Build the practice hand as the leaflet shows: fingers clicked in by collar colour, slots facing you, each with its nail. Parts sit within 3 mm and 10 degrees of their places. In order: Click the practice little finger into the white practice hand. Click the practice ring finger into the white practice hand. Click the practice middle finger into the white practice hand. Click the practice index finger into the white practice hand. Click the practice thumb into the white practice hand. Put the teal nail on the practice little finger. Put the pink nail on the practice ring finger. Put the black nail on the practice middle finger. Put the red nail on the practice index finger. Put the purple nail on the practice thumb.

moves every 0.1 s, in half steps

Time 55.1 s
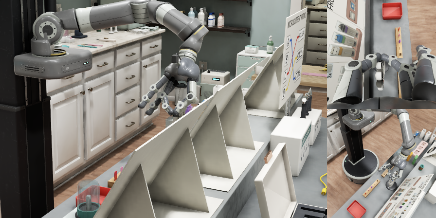C516 R506621665477581446411505545000t500488674i530600675m500507675r470600675e479554791

R501502498
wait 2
Rt500511495m500484492
Rt500504499m500494498
Rt500499500m500501500
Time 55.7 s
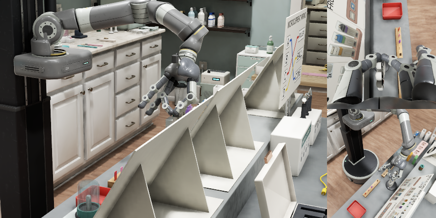C516 R506621665477581446411505545000t500488674i530600675m500508675r470600675e479554790

Rt500498500m500502500
Rt500497500m500503500
Rt500496500m500503500
Rt500494501i500512493m500507501r500512493
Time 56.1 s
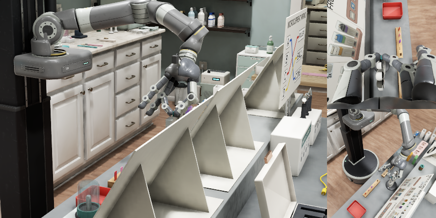C516 R506621665477581446411505545003t500485674i530600675m500511676r470600675e479554790

Ri500515491m500507502r500515491
Rt500496501i500514491m500506502r500513491
Rt500497501i500509493r500508494
Ri500506495r500506496
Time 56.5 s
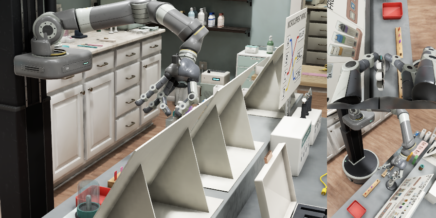C516 R506621665477581446411505545015t500480675i530615665m500518678r470612667e479554790

Ri500505496m500501500r500507494
Rt500499500i500506495r500505496
Rm500501500r500508493
Ri500505496
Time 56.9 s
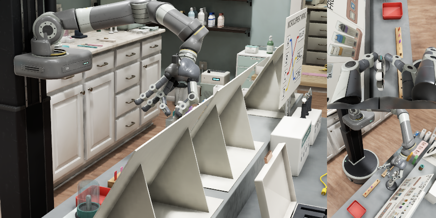C516 R506621665477581446411505545017t500479676i530618662m500519678r470620661e479554790

R500498500i500505496
R500486500i500505496
R498472499i500503497r500501499
R489466495
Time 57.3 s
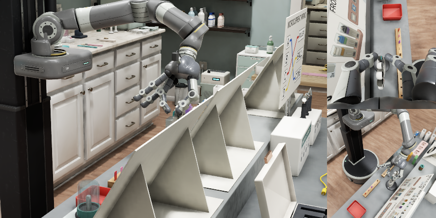C516 R506618665477581446411505545018t500479676i530623659m500519678r470624657e478553790

R475470487
R456494473501500506500
R437522461501502510500
R429542459500502512500
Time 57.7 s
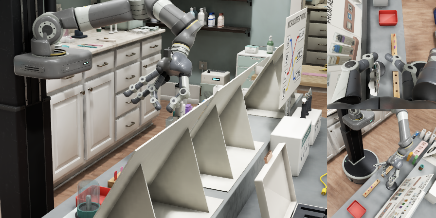C516 R496617659474581447411501545018t500479676i530624657m500519678r470625657e478551787

R427546458500500512500
R426546459499500509500e504528474
R426548457499500509500
R431554460500500512500
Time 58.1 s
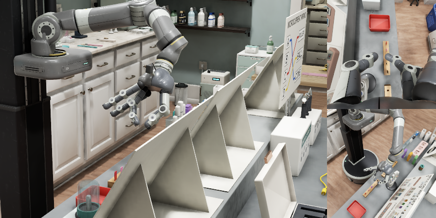C516 R482626651469579447411495546018t500479676i530624657m500519678r470625657e478557781

R436560463500500512500
R448572470499500509500
R461576479
R477574488498500499500
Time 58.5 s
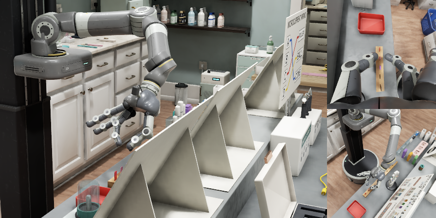C516 R468643643463576447412488546018t500479676i530624657m500519678r470625657e479566774

R489564495
R496548500
R500530500
R500516500
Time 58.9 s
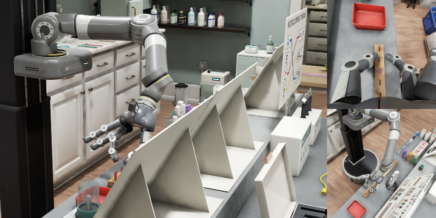C516 R466654642463576446412489546018t500479676i530624657m500519678r470625657e479572773

hold
hold
hold
R502510501m500499500
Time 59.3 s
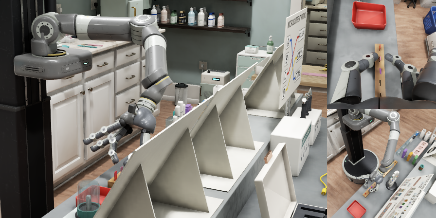C516 R466655642463576446412489546018t500479676i530624657m500519678r470625657e479572772

R502520501t500505498i500498502m500492497r500498502
R500524500t500503500i500501500m500497500r500501500
R500520500t500504499i500499501m500494498r500499501
R500512500t500510497i500496503m500486495r500495504
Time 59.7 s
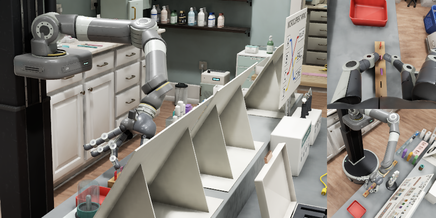C516 R466660642463576447412489546008t500482675i530623658m500514676r470623658e479575772

Rt500500501i500500499m500499500r500499500
Rt500505498i500501499m500494498r500501499
R500498500t500505498i500499501m500493498r500499500
Rt500513495i500496503m500482492r500497502
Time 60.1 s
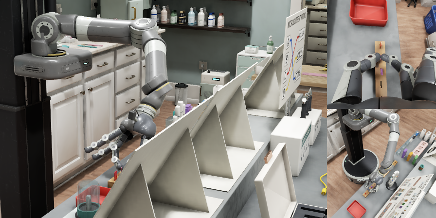C516 R466660642463576446412489546000t500486674i530617663m500507675r470615665e479576772

Rt500514494i500494504m500481490r500495504
Rt500515494i500494505m500481490r500497502
Ri500492505m500480490r500498501
Ri500492505r500498501
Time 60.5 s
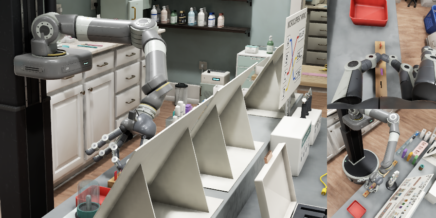C516 R467660642463576446412489546000t500488674i530609669m500507675r470609669e479576772

Ri500493504r500496503
R500498500i500493504r500494504
R500486500i500494503r500496503
R500470500i500494503r500500499
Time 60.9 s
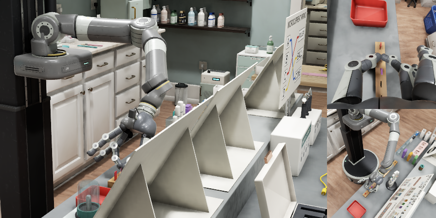C516 R467658642463576446412490546000t500488674i530601674m500507675r470605672e479575772

R500452500
R501440503i500496502r500501499
R507424507i500496501r500495503
R513412510i500497501r500493504
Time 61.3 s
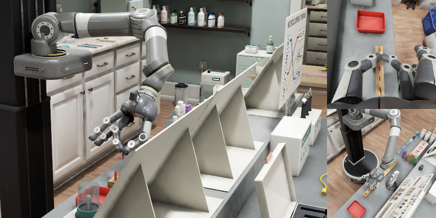C516 R468643643464576446411490545000t500488674i530595676m500507675r470603673e479567774

R521408515
R531412522
R542416528499502497500
R551422536497502493500i500499500m500479489r500498501
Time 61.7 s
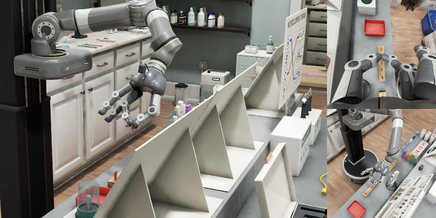C516 R476623649465576446412492546000t500488674i530595676m500507675r470599675e478556780

R557432542497500493500
R563442546497500493500
R569448547497500493500
R570454550497500493500
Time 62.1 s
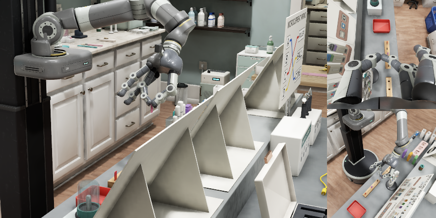C516 R490610659469577444411498546000t500488674i530594676m500507675r470598675e478551790

R568456549497500493500
R567462548498500492500
R559478541499500494500
R547498534499500497500
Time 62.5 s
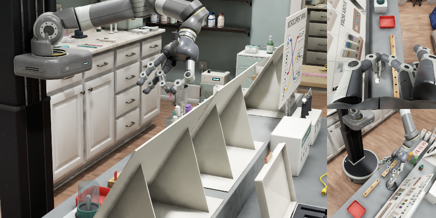C516 R504604669473577442411503546000t500488674i530594676m500507675r470598675e477549796

R526516518
R507524504
R501518498
hold
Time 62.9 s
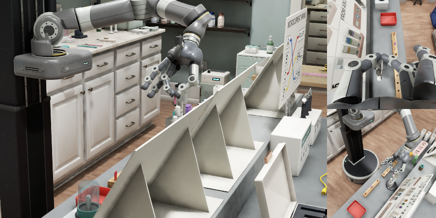C516 R507608671473577442411503546000t500488674i530594676m500507675r470598675e478552797

hold
hold
R497508501
R498516499498500499500
R501516498
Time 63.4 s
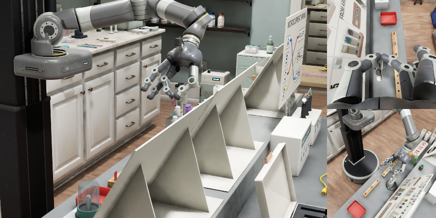C516 R506609671473577442411504546000t500488674i530594676m500507675r470598675e478553798

R504512498
R504510498
R504510498
R503508499
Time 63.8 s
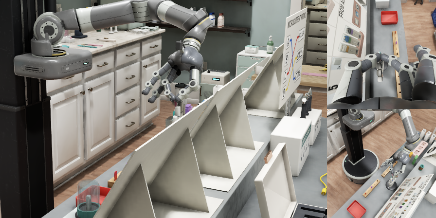C516 R507612670473577442411504546000t500488674i530594676m500507675r470598675e478554797

R503506499499500497500
hold
R500502500499500497500
R500504500499500497500
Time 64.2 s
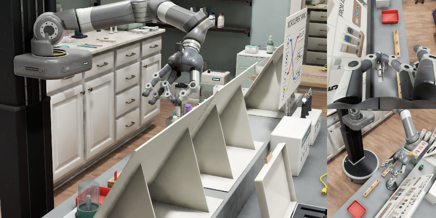C516 R508613670475577442411506546000t500488674i530594676m500507675r470598675e478555798

R501504498499500497500
R501506498
R500506500
R502504501
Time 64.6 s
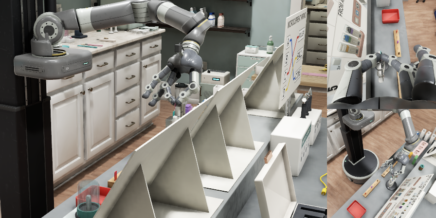C516 R508614670475577441411507546000t500488674i530594676m500507675r470598675e479555798

R502502501
hold
hold
Rt500510495m500484492r500499500
Rt500503499m500494498
